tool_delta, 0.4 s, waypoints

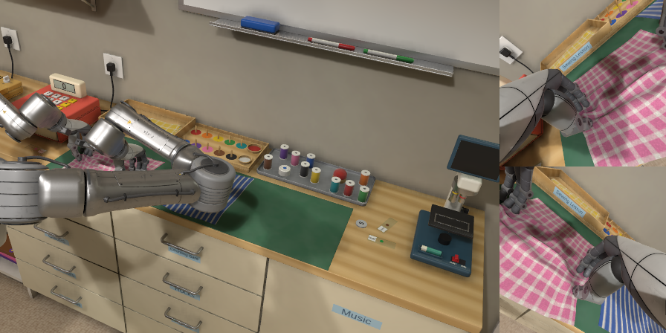R -305 829 1127, 1 100 3, 36 -3 93, 25, tips 15 30 134, 25 71 135, 6 71 135, -11 72 132. L -474 830 1235, 1 100 2, -48 2 -87, 21, tips 15 -32 134, 25 -69 135, 6 -70 135, -11 -71 132. Base. Camera 851, 4 56 83, 100 -7 0

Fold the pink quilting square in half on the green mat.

R500500503500500500501t500501500i500500500m500499500r500499500 L500500503500500500501t500499500i500501500m500500500r500502500 B500500500
